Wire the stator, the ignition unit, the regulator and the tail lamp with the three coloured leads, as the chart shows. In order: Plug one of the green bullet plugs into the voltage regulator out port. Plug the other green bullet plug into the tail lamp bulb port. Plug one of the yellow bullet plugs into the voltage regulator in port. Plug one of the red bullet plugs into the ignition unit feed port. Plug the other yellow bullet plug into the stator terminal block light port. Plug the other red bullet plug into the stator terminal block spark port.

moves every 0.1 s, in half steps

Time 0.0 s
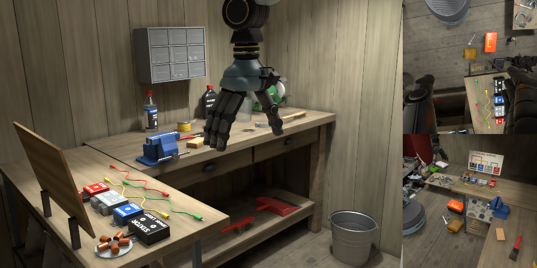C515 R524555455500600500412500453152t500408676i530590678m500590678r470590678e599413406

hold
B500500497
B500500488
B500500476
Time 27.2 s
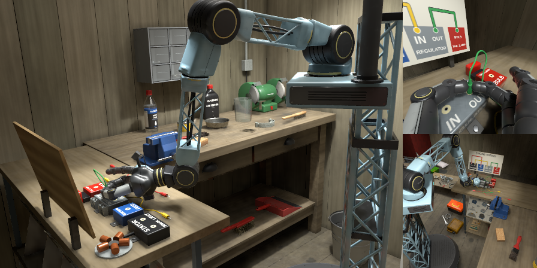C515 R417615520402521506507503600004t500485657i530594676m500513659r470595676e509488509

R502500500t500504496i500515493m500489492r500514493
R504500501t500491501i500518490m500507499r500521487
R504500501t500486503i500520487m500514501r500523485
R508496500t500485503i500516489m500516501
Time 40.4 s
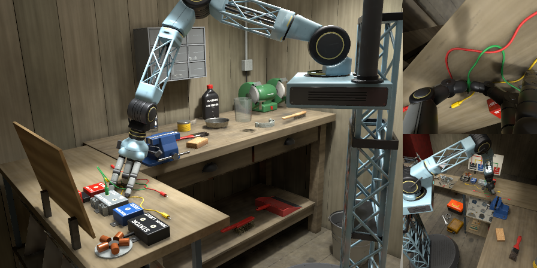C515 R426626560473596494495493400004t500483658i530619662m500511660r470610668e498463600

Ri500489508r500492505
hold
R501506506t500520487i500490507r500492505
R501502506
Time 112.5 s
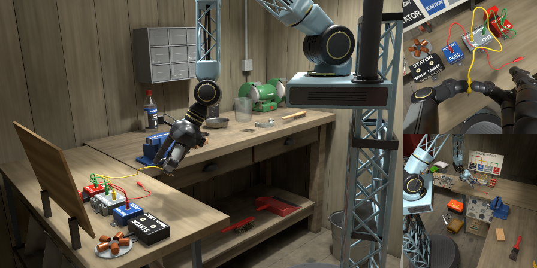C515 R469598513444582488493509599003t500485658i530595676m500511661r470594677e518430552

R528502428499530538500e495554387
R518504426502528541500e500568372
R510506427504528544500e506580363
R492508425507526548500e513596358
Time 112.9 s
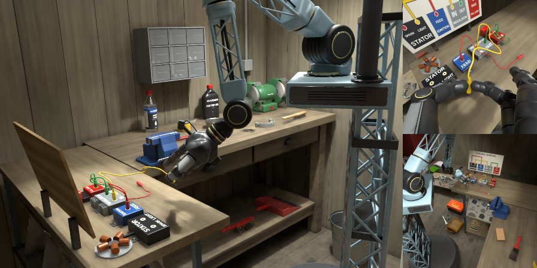C515 R472598498422563502511511599003t500485658i530595676m500511661r470594677e518443527

R478512424513524549500
R463516428515520550500
R450520433517518548500
R444524442518516542500e524626405
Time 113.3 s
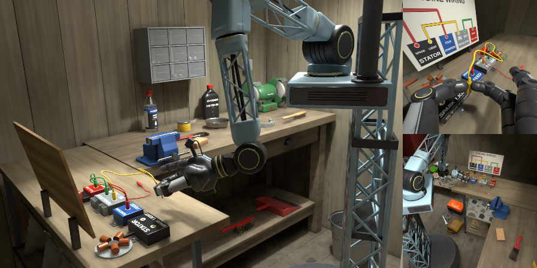C515 R465600483407532521524507597003t500485658i530595676m500511661r470594677e522467501

R450524452516512536500e532608419
R462520462513506527500e528588440
R478516477509502516500
R487512491
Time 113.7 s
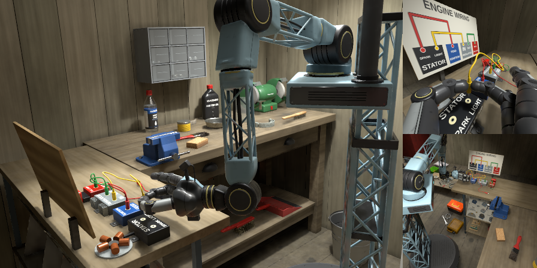C515 R457604475405511529530503595003t500485658i530595676m500511661r470594677e527486488

R494506499500500502500t500517488m500471478
Rt500514491i500497501m500475483r500497501
R500500500t500511493i500494503m500480487r500495502
Rt500508495i500496502m500485490r500496501
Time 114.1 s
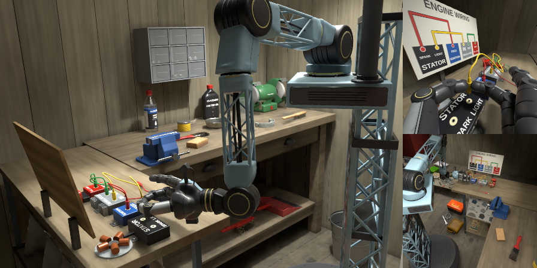C515 R456605475405510529530503595003t500485658i530592677m500511661r470592678e527487488

Ri500499500r500499500
Ri500502499r500502499
hold
Ri500503499r500503499
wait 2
R500500500502500500500
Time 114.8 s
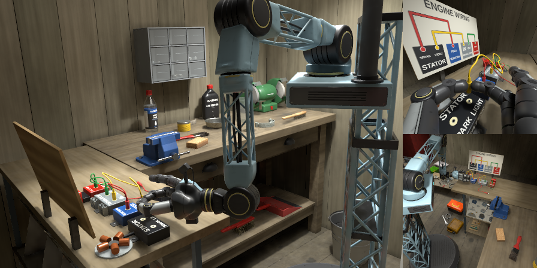C515 R456605475405510529530503595003t500484658i530593677m500511661r470593677e527487488

R502504500501500504500
R504508501503500507500
R506510501504500509500
R506510501504500509500
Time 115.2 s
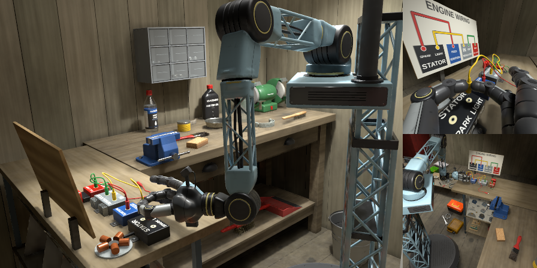C515 R456607475405505529530502596003t500484658i530593677m500511661r470593677e528491486

R506510499502500509500
R504510499502500509500
R502510502503500507500
R497510504
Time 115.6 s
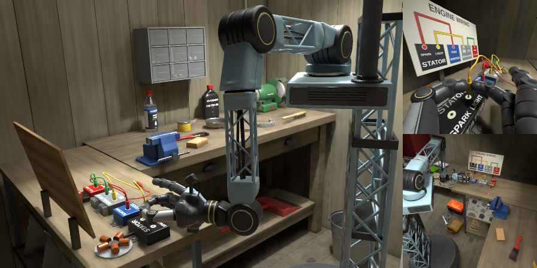C515 R457609475404499530530502596003t500484658i530593677m500511661r470593677e529497484

R493508503
R491508502
R491508502
R495508503
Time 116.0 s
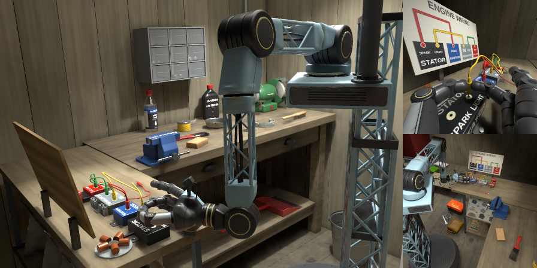C515 R456611475404499530530502596003t500484658i530593677m500511661r470593677e528499484

R500508502
R500508500
R500508500t500509494i500501499m500484489r500501499
R500510500t500511493m500481487
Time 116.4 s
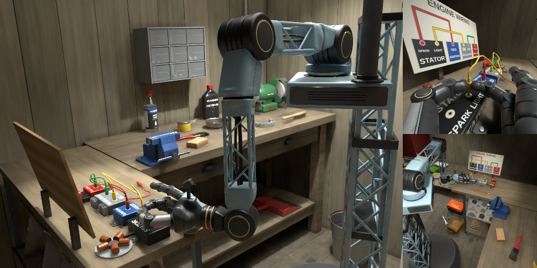C515 R455612476404499530530502596004t500484658i530593677m500511661r470593677e528501484

Rt500513492m500478485
Rt500515490m500475482r500501500
R502502500t500517489m500473479
Rt500518488m500470477
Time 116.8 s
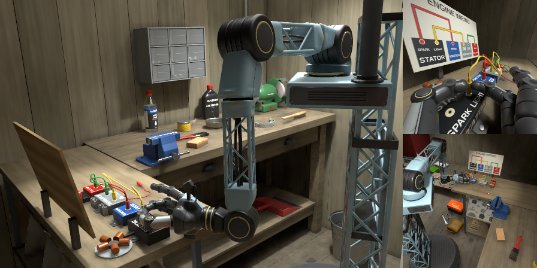C515 R455613476404499530529502596003t500484658i530594676m500511661r470595676e528501484

Rt500511493m500481487
R500504500t500502499m500496498
R500504500498500498500t500499500m500501500
R500500502498500491500
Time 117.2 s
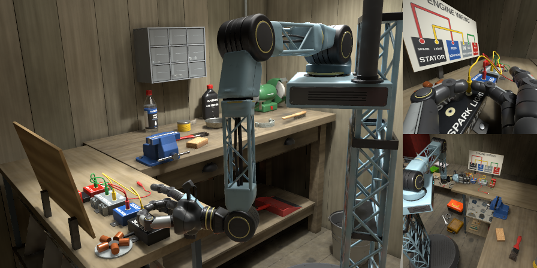C515 R455613476404500529529502596005t500484658i530594676m500512661r470595676e528501484

R498496502495500485500t500498500m500501500
R494494501494500480500m500502500
R493498503494500478500t500495500i500502499m500505500r500502499
R491500502494500480500i500514493m500506500r500514492
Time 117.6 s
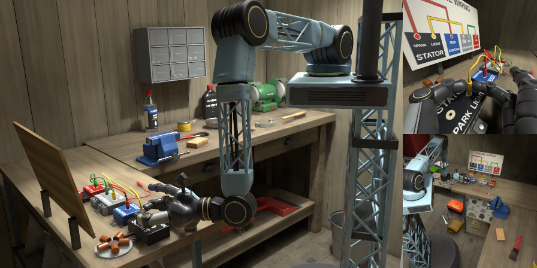C515 R454613476406515529530502595011t500481658i530596675m500515661r470596676e525493488

R493500503495500485500t500498499i500520489r500519489
R498498500498500491500i500517490m500502499r500520488
R500500500i500514490r500516489
Ri500511492r500511492
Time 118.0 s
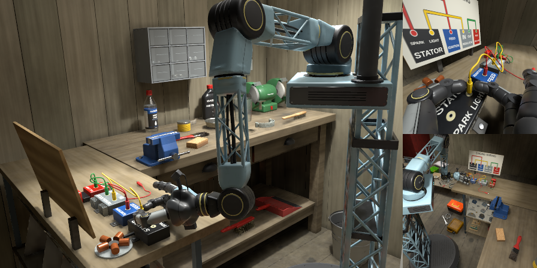C515 R454614476407521529530502595015t500480657i530617663m500518660r470620661e523489491

Ri500509493
Rt500503500m500497500r500503497
R500500502t500505500i500502498m500495500
R500502502
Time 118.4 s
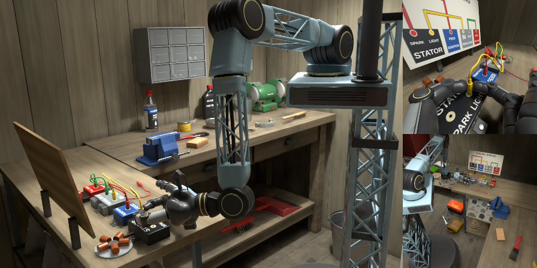C515 R454614476407521529530502595009t500483657i530624657m500515660r470621660e523489491

Rt500504500m500495500
Rt500503498i500499501m500492496r500503497
Rt500510494i500494505m500482489r500499500
R500502500t500516489i500493506m500473481r500496503
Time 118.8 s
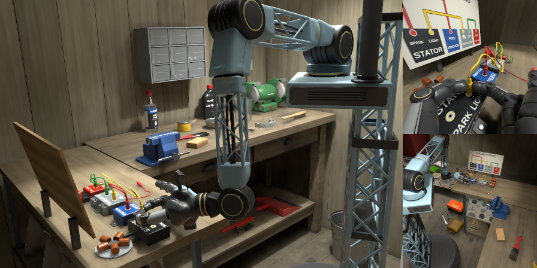C515 R454614476407521529530502595005t500484657i530621660m500513659r470617663e523489491

R500504500t500516489i500492506m500474481r500494504
R502506500t500517490i500492506m500473482r500495503
R500508500t500517490i500492506r500498502
R500510500i500492505r500501500
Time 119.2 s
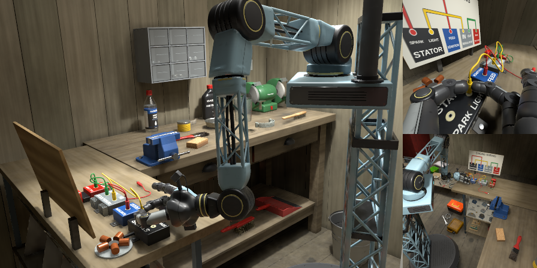C515 R453614476407521529530502595004t500485656i530611667m500512659r470608670e523489491

R502512500i500492505r500502499
R502512500i500492505
R500514500i500492505r500499500
R500516500i500492504
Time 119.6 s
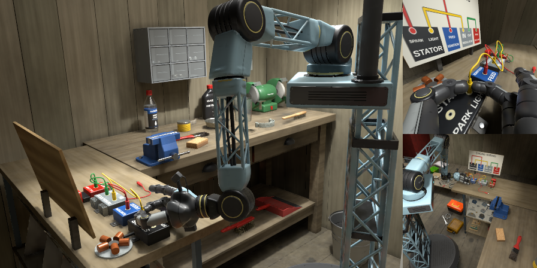C515 R454615476407521529530502595004t500485656i530602673m500512659r470607670e523490491

Rr500498501
Ri500496502r500494503
Ri500497501
Ri500497501r500494503
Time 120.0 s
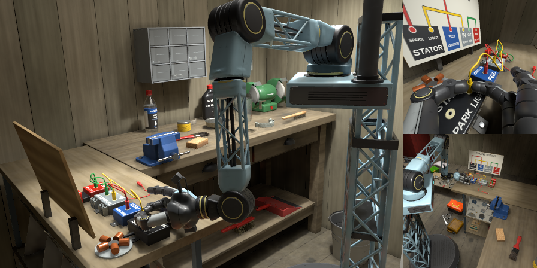C515 R454616476407521529530502595004t500485656i530596676m500512659r470602673e523491491

R500506502r500494503
R500498502
R500494502
Rm500473481r500497501
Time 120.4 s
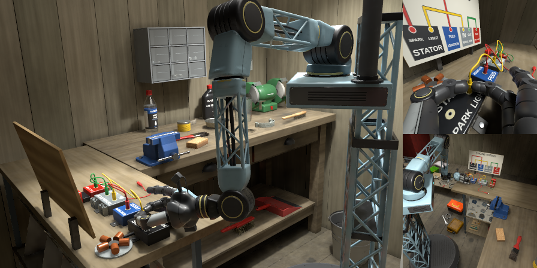C515 R454615476407521529530501595004t500485657i530594676m500512659r470597675e523490491

R500496500
R500500500
R500504500
hold
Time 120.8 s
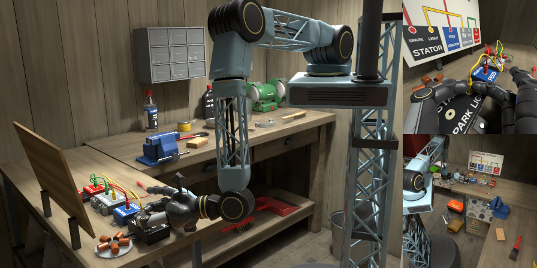C515 R454615476406520529530502595004t500485657i530594676m500512659r470595676e523491491

hold
R502502500t500510495m500482490
R502500500t500502499m500496499
R504500501t500499500m500499500
R504500501m500500499
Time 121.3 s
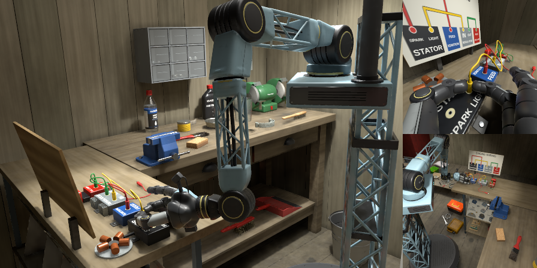C515 R454615476407521529530502595007t500483657i530594676m500514660r470595676e523490491

R506498499t500500499m500500499
R513494498t500499499m500500499e510492492
R520490500499496496500t500496499m500503499
R525488507498494491500t500492500i500514493m500508500r500513493
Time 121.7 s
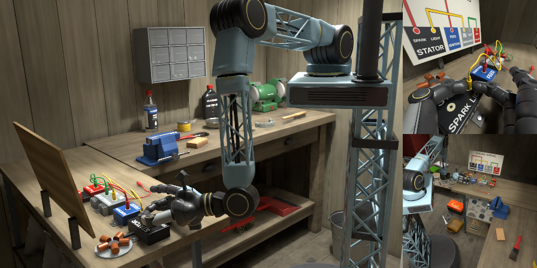C515 R457614476406523527528501596011t500481656i530595676m500515659r470595676e524488490

R524486523495488485500t500490501i500520489m500511500r500520489
R523488539495478475500t500488501i500520488m500512501r500520488
R517490558495468462500t500488503i500515489m500512501r500515489
R508496577494462454500t500491502i500511491r500511492
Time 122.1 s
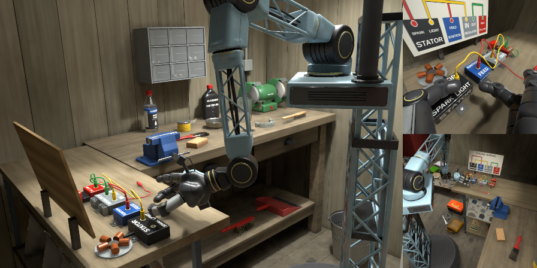C515 R462612485410543508510501600038t500468658i530618662m500530660r470618662e520472500

R503498582497460451500t500495501i500508494r500507494
R501500580501458451500r500504496e470402625
R498500577507458454500t500499499r500502498e480414616
R496500575510458457500e481428621
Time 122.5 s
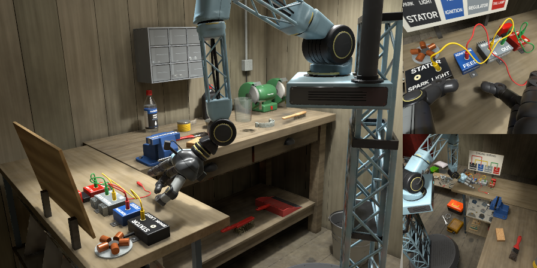C515 R462613500430570486480500598044t500465658i530624657m500532660r470624657e514452525

R494502574512456459500e480440626
R490502573514452460500i500500499r500501500e482452627
R486502573517450463500
R484502574521448465500i500502498
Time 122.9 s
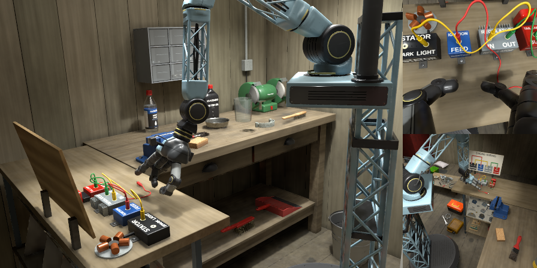C515 R461614515459588476447498585044t500465658i530621661m500532660r470625656e510441549

R482502574525444466500i500505496
R478502573528440471500
R474502570531438475500i500502498
R471502568535438478500
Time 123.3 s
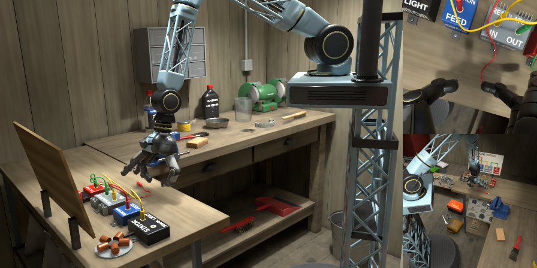C515 R457615531486598484415496552044t500465658i530625657m500532660r470625657e507441568

R470504563534438482500
R468506559535436488500
R467506557534436494500
R468504551533436500500
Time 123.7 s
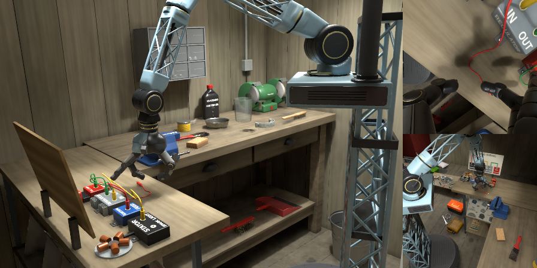C515 R450616544496600505400495506044t500465658i530624657m500532660r470625657e504446568

R470506549530434502500e499512461
R471508547528438505500e499510461
R472512541523446506500
R478512530517456507500
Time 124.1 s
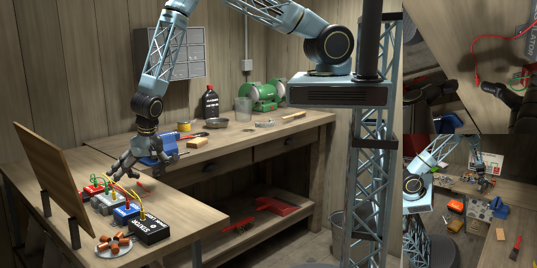C515 R444619554487597519408495462044t500465658i530624657m500532660r470625657e503448562

R484514521513466507500
R491514515509480504500
R497512507504492503500
R498508502
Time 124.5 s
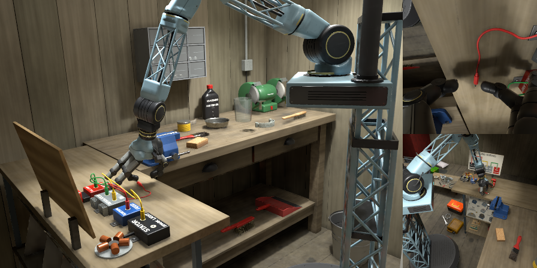C515 R443621557482596521414495450044t500465658i530624657m500532660r470625657e503450556

hold
hold
hold
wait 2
R498504500500498500500
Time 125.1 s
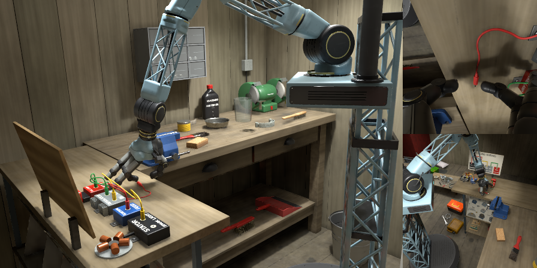C515 R442622557482596521414495450044t500465658i530624657m500532660r470625657e503450555

R496508499
R496510501
R496510501500498502500
R498510500
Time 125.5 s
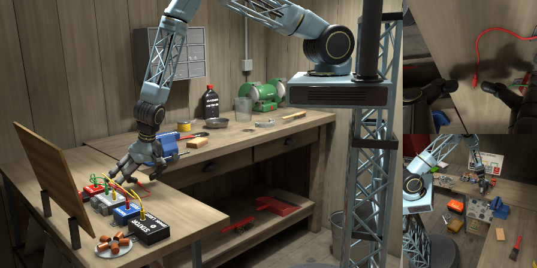C515 R441624557481596521414494449044t500465658i530624657m500532660r470625657e502452555

R500510498
R500510498
R500512500
R500512500
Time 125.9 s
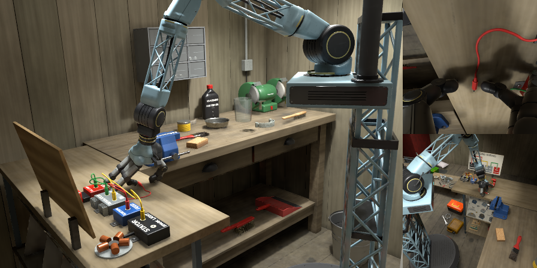C515 R441626556480596521415494449044t500465658i530624657m500532660r470626656e502454553

R500500500
hold
Rr500497502
Rr500499500
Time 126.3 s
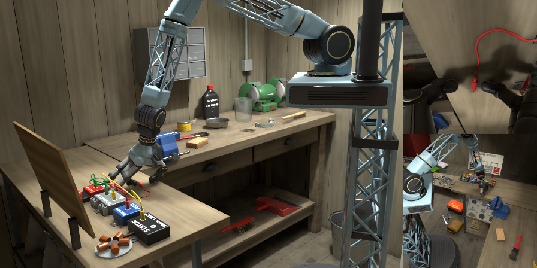C515 R441626556480596521415493448044t500465658i530624657m500532660r470626656e502454553

Rr500498502
Rr500497502
Rr500497503
Rt500502500m500499500
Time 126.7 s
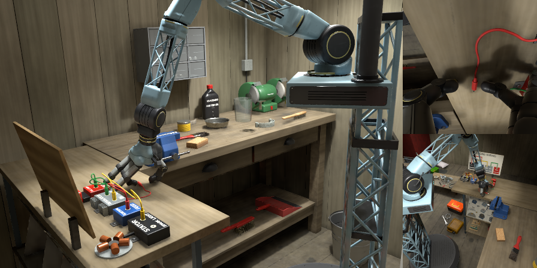C515 R441626556480596521415493448044t500465658i530624657m500532660r470626656e502454553

R504500503t500505500m500496500r500499502
R506500503t500509500m500492500
R507500503t500505500m500490500
R507500503t500504500m500495500
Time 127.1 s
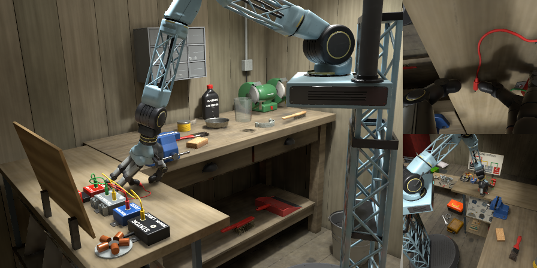C515 R442626557480596521415494448031t500471658i530624657m500525660r470624657e502454552

R507500505t500502500m500496500
R507500505t500502500r500501499
R507500503t500503500m500498500
Rt500501500
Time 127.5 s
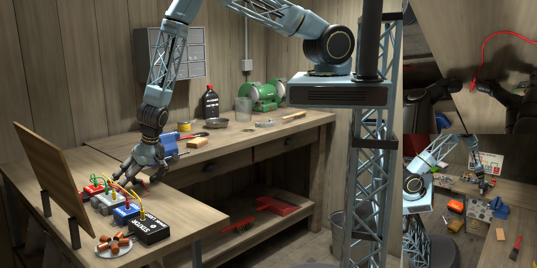C515 R444626558481596521415494448025t500473658i530624657m500522660r470623659e503453552

Rt500503498i500498502m500494497r500500499
R502500502t500501500i500500499m500499500r500502498
Rt500502499i500500499m500498499r500502498
Rt500502500m500502501r500505496
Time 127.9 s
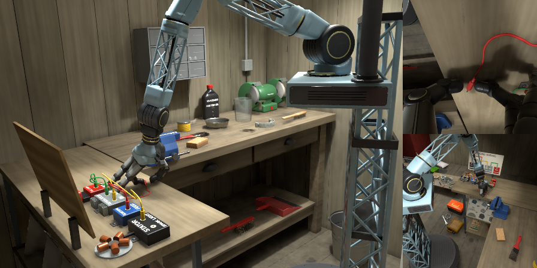C515 R444626558481596521415494448020t500475658i530623658m500519659r470621660e503453552

Ri500502499m500502501
Ri500501500r500503497
hold
hold
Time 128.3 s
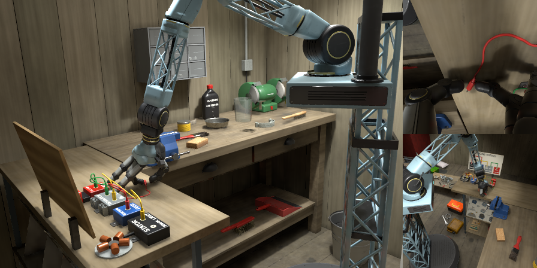C515 R444626558481596521415494448021t500477657i530625657m500521660r470624657e503453552

R500500500
R496500497
R493502497
R493504497
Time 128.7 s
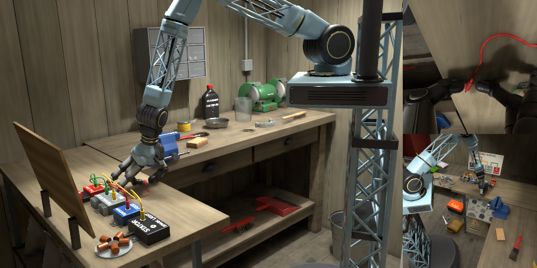C515 R443626558481596521415494448021t500477657i530625657m500521660r470625657e502454552

R496504499
R498506500
R500508500
R500500500t500500501
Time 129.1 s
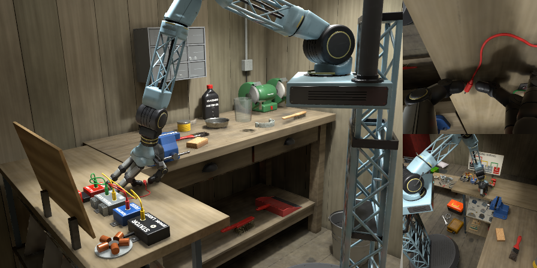C515 R443627558481596521415494448020t500477657i530625657m500521660r470625657e502455552

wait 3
Rt500499501
hold
Rt500500501m500499500
R496502497t500504501m500495500
R494502497
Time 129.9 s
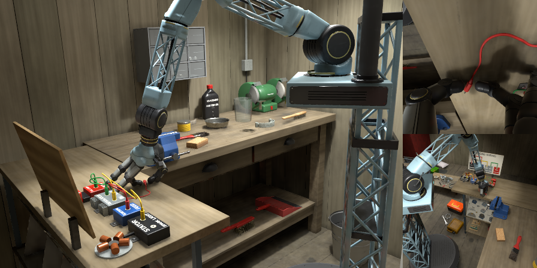C515 R442627557481596521415494448018t500478658i530625657m500519660r470625657e502454552

Rt500504500m500495500
Rt500504500m500495500
Rm500495500
Rt500503500m500495500
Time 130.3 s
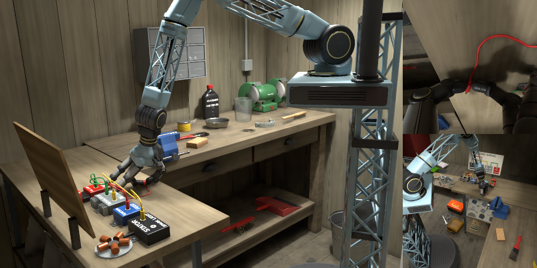C515 R442627557481596521415494448008t500482658i530625657m500513660r470625657e502455553

Rt500501499m500496498
Rt500509495i500496503m500485491r500495505
Rt500516491i500493506m500475483r500493506
Rt500518489i500493506m500472480r500493506
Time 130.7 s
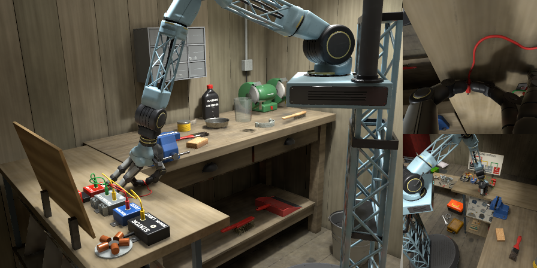C515 R442627557481596521415494448005t500483657i530621660m500511659r470621660e502455553

Rt500519488i500492506r500492506
Ri500492506r500492506
Ri500492506r500492506
Ri500492506r500492505
